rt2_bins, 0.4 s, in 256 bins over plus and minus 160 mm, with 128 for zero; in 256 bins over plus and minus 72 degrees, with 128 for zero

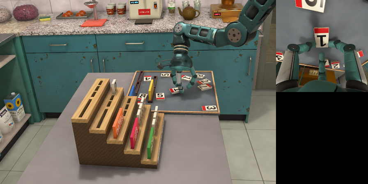R 449 -116 36, -7 -4 -100, -1 -100 4, 37, tips 0 -28 152, 25 14 152, -20 12 150. Base. Camera 179 1066 644, 34 -82 -46, -93 -35 -6

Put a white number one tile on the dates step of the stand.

0 128 128 133 128 128 128 217 128 128 128 128 128 128 128 128 128 128 128 128
